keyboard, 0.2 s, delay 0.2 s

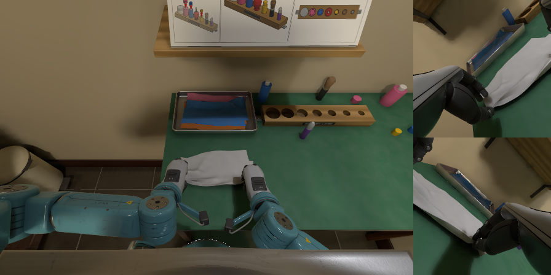R 121 574 215, 0 94 34, 2 -34 94, 0, tips 14 38 125, 21 48 125, 3 47 126. L -72 555 209, 1 98 20, -1 20 -98, 22, tips 15 -29 124, 21 -66 125, 4 -66 125. Base. Head 0 57. Camera 1360, 0 84 54, 100 0 0

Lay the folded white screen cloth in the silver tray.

L> a2 r8 w9 k3 x5 thumb -1 2 0 index 0 -1 1
